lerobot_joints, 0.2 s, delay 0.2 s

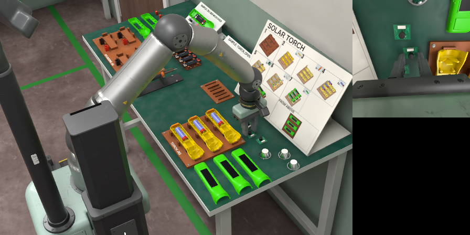R joints 90 45 2 97 -2 38 -93, 46 -548 21, 0 0 -100, -9 100 0, 26. Torso joints 493. Camera -1019 140 1206, 70 -28 -66, -44 -90 -9
{"j1.pos": 90.5, "j2.pos": 45.1, "j3.pos": 1.6, "j4.pos": 96.9, "j5.pos": -1.8, "j6.pos": 37.9, "j7.pos": -93.2, "grip.pos": 23, "t1.pos": 492.7}

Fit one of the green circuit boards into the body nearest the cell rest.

{"j1.pos": 90.6, "j2.pos": 45.5, "j3.pos": 1.7, "j4.pos": 96.9, "j5.pos": -2.0, "j6.pos": 37.5, "j7.pos": -93.6, "grip.pos": 8, "t1.pos": 492.7}
